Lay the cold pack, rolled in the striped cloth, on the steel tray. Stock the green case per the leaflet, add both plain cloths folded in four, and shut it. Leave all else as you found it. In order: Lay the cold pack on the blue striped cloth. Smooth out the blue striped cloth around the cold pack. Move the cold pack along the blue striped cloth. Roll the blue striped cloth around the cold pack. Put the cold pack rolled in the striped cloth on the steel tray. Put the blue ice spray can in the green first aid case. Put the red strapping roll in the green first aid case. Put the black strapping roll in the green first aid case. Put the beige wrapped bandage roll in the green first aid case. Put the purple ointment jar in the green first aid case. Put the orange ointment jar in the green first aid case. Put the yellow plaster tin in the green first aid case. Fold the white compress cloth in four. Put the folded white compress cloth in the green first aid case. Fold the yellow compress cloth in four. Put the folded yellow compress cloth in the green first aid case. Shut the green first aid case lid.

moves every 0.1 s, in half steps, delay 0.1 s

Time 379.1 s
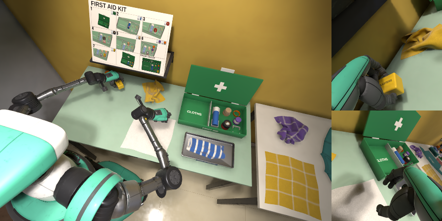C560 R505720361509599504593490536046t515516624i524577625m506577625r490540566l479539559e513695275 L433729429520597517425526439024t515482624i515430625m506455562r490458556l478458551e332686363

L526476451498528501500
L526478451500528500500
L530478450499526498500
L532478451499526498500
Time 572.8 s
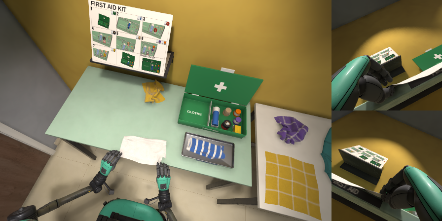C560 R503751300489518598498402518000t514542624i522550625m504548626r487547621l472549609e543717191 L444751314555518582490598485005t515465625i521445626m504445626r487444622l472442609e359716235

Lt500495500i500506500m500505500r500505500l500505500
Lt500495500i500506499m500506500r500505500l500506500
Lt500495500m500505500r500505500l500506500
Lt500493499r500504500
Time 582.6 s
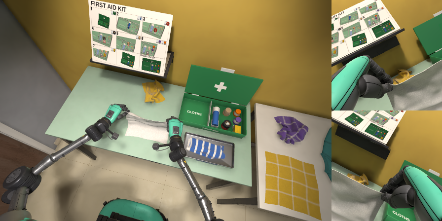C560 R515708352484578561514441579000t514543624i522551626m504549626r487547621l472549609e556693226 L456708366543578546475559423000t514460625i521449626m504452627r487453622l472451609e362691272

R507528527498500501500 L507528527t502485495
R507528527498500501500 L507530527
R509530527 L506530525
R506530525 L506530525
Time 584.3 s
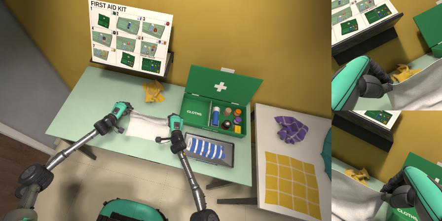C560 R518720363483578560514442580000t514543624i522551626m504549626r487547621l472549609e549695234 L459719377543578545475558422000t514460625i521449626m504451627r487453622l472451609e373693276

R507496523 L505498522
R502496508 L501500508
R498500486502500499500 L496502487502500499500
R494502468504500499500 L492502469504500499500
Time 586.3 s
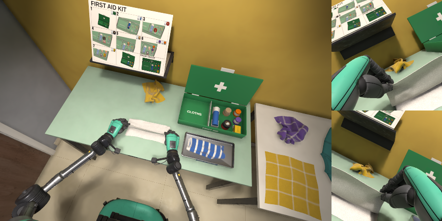C560 R513735341485574566513436575000t515543625i523551626m504549626r487547621l472549609e545712211 L453735355544574551477565427000t514460625i522450625m504452626r487453622l472451609e366712254

R497512490 L498514492
R499506496 L501506496
hold
hold
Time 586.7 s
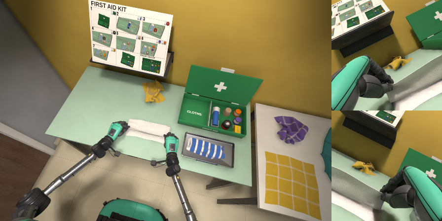C560 R513738340485574566513436575000t515543625i523551626m504549626r487547621l472549609e544713210 L453738354544574551477565427000t514460625i522450625m504452626r487453622l472451609e366713252

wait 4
R501494502 L501494502
R501486504502500499500 L501486504
R502474508 L502474508
R504464513 L502466514501500502500
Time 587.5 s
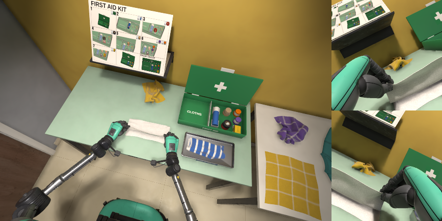C560 R513737340485574566513435575000t515543625i523551626m504549626r487547621l472549609e545713210 L453736354544574551477565427000t514460625i522450625m504452626r487453622l472451609e366712253

R506462517 L502464518
R504466520501500502500 L504466520e494476527
R505470522 L507468521e497476528
R506470523498500501500 L506470523
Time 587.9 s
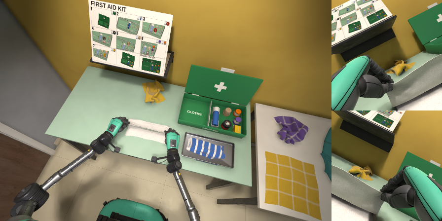C560 R514729344484573567513435575000t515543625i523551626m504549626r487547621l472549609e548709215 L454729358544574552477565427000t514460625i522450625m504452626r487453622l472451609e365707260

R507472527 L505472528498500501500
R508472531496500501500 L507472529
R509476533496500501500e512468536 L509474533496500501500t503484494i499510496m501506497
R509476535496500501500t502514495 L509478535t502485495i499509497
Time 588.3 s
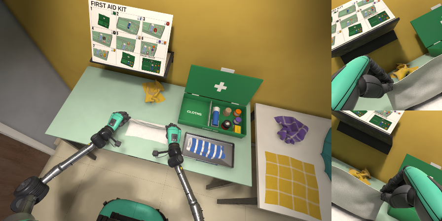C560 R515723351484574565513436576000t515543625i523551626m504549626r487547621l472549609e550703222 L456723364543575551477564426000t514460625i522450625m504452626r487453622l472451609e366702266

R510482537496500501500t501512495 L508480537496500501500t502484494i498509496
R508486537496500501500 L508486537496500501500t502485495i498508497m500505497
R508492537 L508492537496500501500t502484494i498510496
R510496537496500501500 L510496537496500501500t502486495i498510496
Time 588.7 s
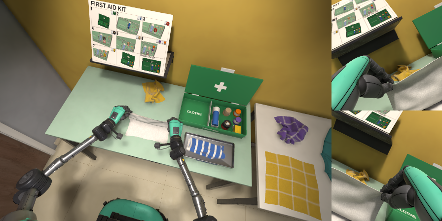C560 R517720358484576563514439578000t515542624i522550626m504548626r487547621l472549609e549698230 L457720372543576548476561425000t514459625i522450626m503452626r487453622l472451609e370697273

R511500539 L511500539496500499500
R511504541496500499500t502514495 L511504541
R509506539t502517494i497488495m500494497 L511506539496500501500t503483494i499511496m501506497
R509508535496500501500t502519492i497487494m500493496 L507508535496500501500t503481493i499512495
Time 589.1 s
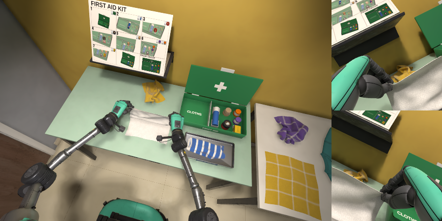C560 R519720367483578561514441579000t515542624i522550626m504548626r487547621l472549609e546693238 L460721381543578546476559423000t513459625i521450626m503452626r487453622l472451609e377693278

R507516529496500501500t503521491i498485494 L506516530496500501500t504478491i499514494m502507496
R506522525494500502500t504523490i499483493m502492496 L507524523494500502500t504475490i498514494m502508496
R504522518t504525488i497482492m502492495 L506520517t503482493i497509496m501506497
R503514510498502501500t503522490i494486494m502492496 L501512510498500501500t501484494i495507497m500505497
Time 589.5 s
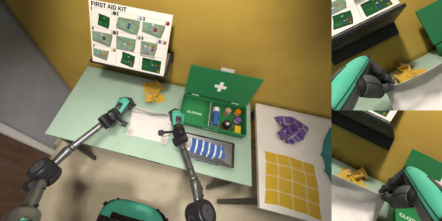C560 R521724373482579558514444581000t515544624i523550625m504548626r487547621l472549609e543690243 L461725387542580543475556421000t515460625i525453625m504452626r487453622l472451609e383689282

Rt503520492m501492496 L499506504t501486495i496507497m501504498
R500500500t502512496i498490496m501494497
Rt501511496i494493497
hold
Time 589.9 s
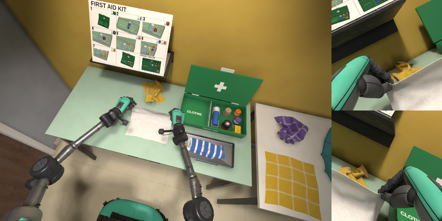C560 R521726374482580558515444582000t515544624i525549625m504549627r487547621l472549609e542690244 L461726388542580543475555421000t514458625i522450626m504452626r487453622l472451609e384689282

hold
Ri498491497
hold
hold
hold
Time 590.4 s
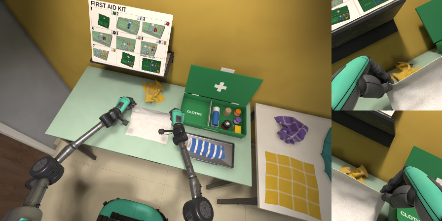C560 R521726374482580558515444582000t513544624i522550626m504550627r487547621l472549609e542690244 L461726388542580543475555421000t514458625i522450626m504452626r487453622l472451609e384689282

R498500494 L498500494
R496500489 L496500489
R495498478499498498500 L495500478
R493498471 L493498471
R493498466 L491500465502500499500
